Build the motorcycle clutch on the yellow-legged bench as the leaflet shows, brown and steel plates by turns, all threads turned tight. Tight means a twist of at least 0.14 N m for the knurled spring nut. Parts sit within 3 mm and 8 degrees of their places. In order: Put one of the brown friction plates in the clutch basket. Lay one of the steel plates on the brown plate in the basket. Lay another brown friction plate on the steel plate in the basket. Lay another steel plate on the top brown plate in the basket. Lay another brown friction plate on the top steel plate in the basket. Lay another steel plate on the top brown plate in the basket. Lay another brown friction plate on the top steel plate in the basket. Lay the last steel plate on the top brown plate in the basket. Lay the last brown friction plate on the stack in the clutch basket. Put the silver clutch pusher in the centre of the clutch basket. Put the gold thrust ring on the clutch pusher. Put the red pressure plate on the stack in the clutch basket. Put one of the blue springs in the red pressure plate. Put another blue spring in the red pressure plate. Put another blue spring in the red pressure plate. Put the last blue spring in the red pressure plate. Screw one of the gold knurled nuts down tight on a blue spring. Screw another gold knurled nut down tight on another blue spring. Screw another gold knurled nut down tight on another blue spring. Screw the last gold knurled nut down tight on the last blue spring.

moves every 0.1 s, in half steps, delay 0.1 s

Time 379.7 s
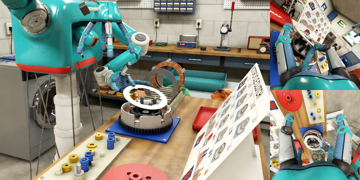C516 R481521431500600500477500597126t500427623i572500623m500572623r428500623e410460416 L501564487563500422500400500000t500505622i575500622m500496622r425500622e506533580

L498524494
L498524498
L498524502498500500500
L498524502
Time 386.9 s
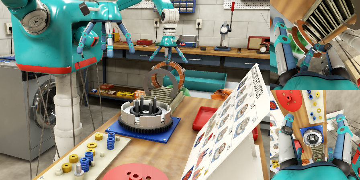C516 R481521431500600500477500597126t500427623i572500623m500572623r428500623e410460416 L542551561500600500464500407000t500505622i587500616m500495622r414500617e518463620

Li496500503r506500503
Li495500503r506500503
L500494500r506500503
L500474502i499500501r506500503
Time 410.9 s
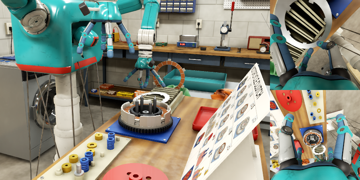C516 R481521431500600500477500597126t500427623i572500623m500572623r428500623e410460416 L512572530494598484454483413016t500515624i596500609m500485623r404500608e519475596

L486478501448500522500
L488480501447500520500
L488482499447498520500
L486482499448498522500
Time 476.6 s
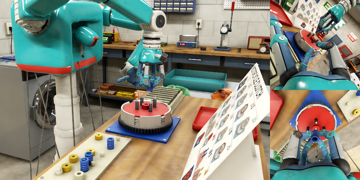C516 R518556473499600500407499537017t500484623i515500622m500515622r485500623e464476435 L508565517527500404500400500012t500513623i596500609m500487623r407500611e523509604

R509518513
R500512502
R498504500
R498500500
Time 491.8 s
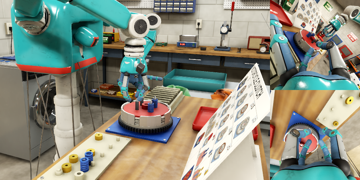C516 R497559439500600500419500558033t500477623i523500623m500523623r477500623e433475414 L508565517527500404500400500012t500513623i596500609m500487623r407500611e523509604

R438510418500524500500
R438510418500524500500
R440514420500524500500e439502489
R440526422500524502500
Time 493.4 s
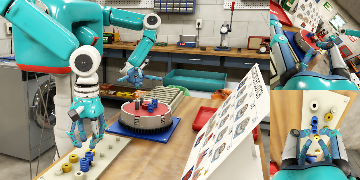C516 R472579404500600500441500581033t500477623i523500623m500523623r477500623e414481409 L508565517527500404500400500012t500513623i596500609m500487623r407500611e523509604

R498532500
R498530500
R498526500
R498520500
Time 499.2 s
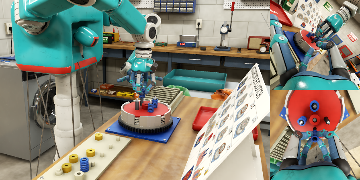C516 R509566481500600500407500536016t500485622i515500622m500514622r485500622e464478434 L508565517527500404500400500012t500513623i596500609m500487623r407500611e523509604

R498510500
R498508500
R498508500
R498508500
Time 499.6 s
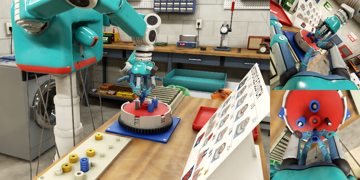C516 R509568481500600500407500536016t500485622i515500622m500514622r485500622e465480434 L508565517527500404500400500012t500513623i596500609m500487623r407500611e523509604

R498508500
R498508500
R498508500
R498508500t500511494i486499493r514499493
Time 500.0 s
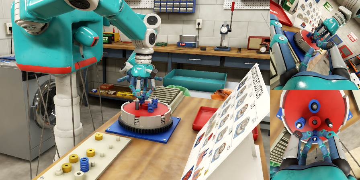C516 R508571481500600500407500536016t500485622i515500622m500514622r485500622e465481434 L508565517527500404500400500012t500513623i596500609m500487623r407500611e523509604

R498508500
R498508500
R500504500
R500500500
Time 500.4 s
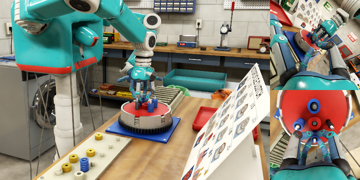C516 R509573481500600500407500536016t500485622i515500622m500515622r485500622e466482434 L508565517527500404500400500012t500513623i596500609m500487623r407500611e523509604

R498498500
hold
Rt500508496i489499495m500488495r511499495
R498498500500502500500t500503498i496500498m500495498r504500498
R498498500500506500500t500499500i501500500m500501500r499500500
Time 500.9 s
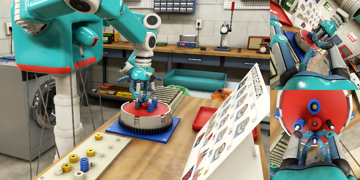C516 R509573481500600500407500537017t500484622i515500622m500515623r485500623e466482434 L508565517527500404500400500012t500513623i596500609m500487623r407500611e523509604

Rt500498500i502500500m500502500r498500500
Rt500497500i503500500m500503500r497500500
R498496500t500496500i504500500m500504500r496500500
R498492500t500495500i505500500m500506500r495500500
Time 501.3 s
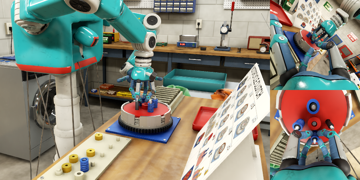C516 R508573481500600500408500539023t500481622i518500623m500518623r482500623e466482434 L508565517527500404500400500012t500513623i596500609m500487623r407500611e523509604

R500474500i505500500
R498454500t500498500r497500500
R496432496t500499501i502500501e482458495
R491422487
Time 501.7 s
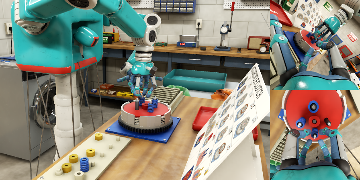C516 R508564480500600500408500539032t500477622i523500623m500522623r478500623e463477433 L508565517527500404500400500012t500513623i596500609m500487623r407500611e523509604

R479444457500502500500
R462478425500506500500
R455498405500508500500
R452504401500508500500
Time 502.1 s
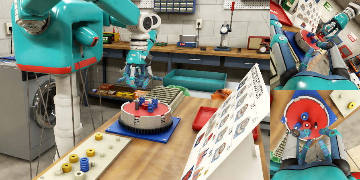C516 R501557463500600500410500543032t500477623i523500623m500523623r477500623e450473424 L508565517527500404500400500012t500513623i596500609m500487623r407500611e523509604

R453508403500508502500
R453508405500508502500e425502462
R453508403500508500500e423500468
R453506403500508500500
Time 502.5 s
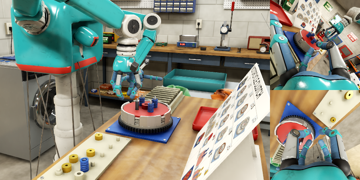C516 R492559444500600500412500548032t500477623i523500623m500523623r477500623e433474415 L508565517527500404500400500012t500513623i596500609m500487623r407500611e523509604

R452508401498510500500
R455508403498510500500
R455508403500508500500
R455508403500508500500
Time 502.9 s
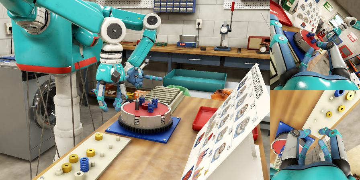C516 R482562422500600500416500554032t500477623i523500623m500523623r477500623e418476410 L508565517527500404500400500012t500513623i596500609m500487623r407500611e523509604

R455518405500508500500
R455530411500508500500
R462546423500506500500
R469558436498504500500e508514497
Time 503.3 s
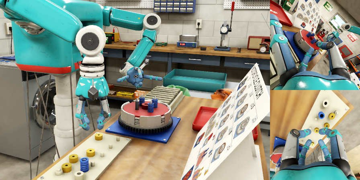C516 R473569402500600500419500558032t500477623i523500623m500523623r477500623e410479409 L508565517527500404500400500012t500513623i596500609m500487623r407500611e523509604

R479550457e512514497
R490532477e508512497
R493516490
R496504496
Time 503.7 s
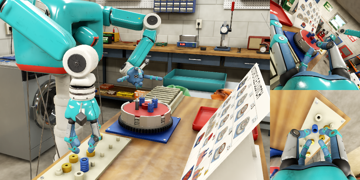C516 R470577396500600500419500559032t500477623i523500623m500523623r477500623e412481409 L508565517527500404500400500012t500513623i596500609m500487623r407500611e523509604

hold
hold
R498512500
R498528498
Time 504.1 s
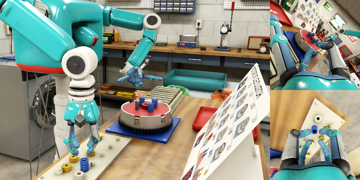C516 R470579396500600499419500559032t500477623i523500623m500523623r477500623e412482408 L508565517527500404500400500012t500513623i596500609m500487623r407500611e523509604

R498534498
R498532498
R498526500
R498520502
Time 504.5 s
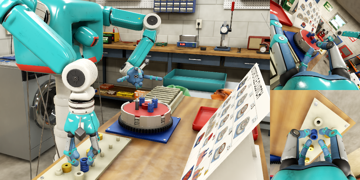C516 R470586395500600500419500559032t500477623i523500623m500523623r477500623e416485408 L508565517527500404500400500012t500513623i596500609m500487623r407500611e523509604

R498510500
hold
hold
Rt500504500i495500500m500496500r503500500
Rt500505500i494500500m500495500r509500500
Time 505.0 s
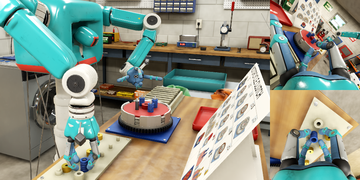C516 R470588395500600500419500559032t500477623i523500623m500523623r477500623e416486408 L508565517527500404500400500012t500513623i596500609m500487623r407500611e523509604

Rt500505500i494500500r504500501
Rt500505500i494500499m500495500r505500500
Rt500505500m500495500r504500500
Rt500502499m500498499r504500499
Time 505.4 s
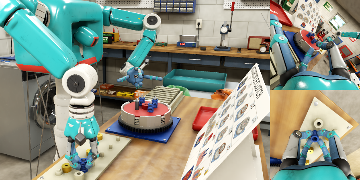C516 R470588395500600500419500559021t500483623i516500623m500517623r483500623e416486408 L508565517527500404500400500012t500513623i596500609m500487623r407500611e523509604

Rt500505497i491500496m500492496r509500496
Rt500509494i485500492m500486492r515500492
R498494500t500511494i483500491m500485492r516500491
R498476502t500510495i485500492
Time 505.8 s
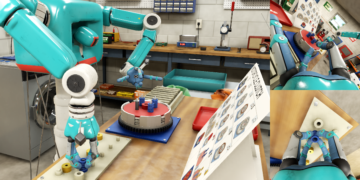C516 R470588395500600500419500559017t500485622i514500622m500516622r485500623e416486408 L508565517527500404500400500012t500513623i596500609m500487623r407500611e523509604

R500452502
R500424500
R500404502502498500500
R505400514502494500500
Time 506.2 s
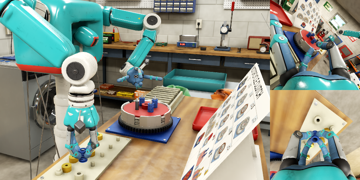C516 R470575395500600499419500559017t500485622i514500622m500515622r485500623e409480409 L508565517527500404500400500012t500513623i596500609m500487623r407500611e523509604

R512406531500492500500
R524430556500492500500
R536456578500490502500e520482504
R543478589500488502500e540484505
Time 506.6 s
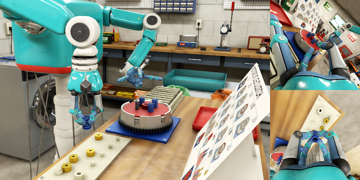C516 R474558404501600500416500554017t500485622i514500622m500515622r485500623e408476410 L508565517527500404500400500012t500513623i596500609m500487623r407500611e523509604

R543488593500490500500e548490504
R541492593500492500500e553492506
R541494593500492500500e561492509
R543494593500490500500e567494513
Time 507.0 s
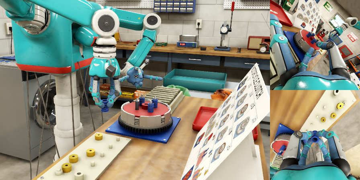C516 R483556425500600500412500547017t500485622i514500622m500515622r485500623e420474411 L508565517527500404500400500012t500513623i596500609m500487623r407500611e523509604

R543492595502490500500e569492517
R543492595502490500500
R541492593500490498500
R541492593500492498500
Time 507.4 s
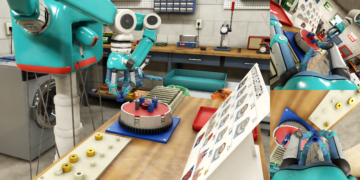C516 R493555446500600500409500541017t500485622i514500622m500515622r485500623e436472416 L508565517527500404500400500012t500513623i596500609m500487623r407500611e523509604

R543494591500494500500
R538500583500496500500e573500541
R531510572e563502539
R517516543e540506525
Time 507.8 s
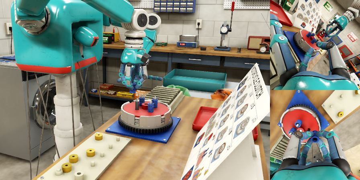C516 R503556466500600499407500537017t500485622i514500622m500515622r485500623e451472425 L508565517527500404500400500012t500513623i596500609m500487623r407500611e523509604

R505518516
R500514502
R498506500
R498500502
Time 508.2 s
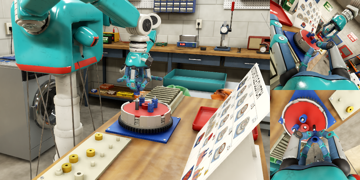C516 R504559469500600500407500537017t500485622i514500622m500515622r485500623e454474426 L508565517527500404500400500012t500513623i596500609m500487623r407500611e523509604

hold
R498498500
hold
hold
